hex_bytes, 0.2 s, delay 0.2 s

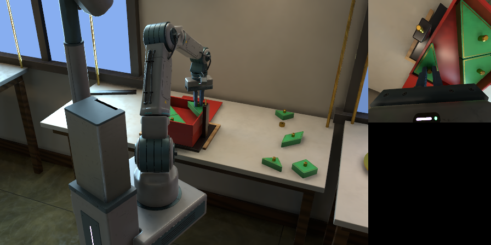R 64 807 1559, 0 100 -1, -96 -1 -27, 13. Base. Camera 939, 0 50 87, 100 0 0

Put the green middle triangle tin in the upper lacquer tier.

7FB7F9843800800800FFF800800800
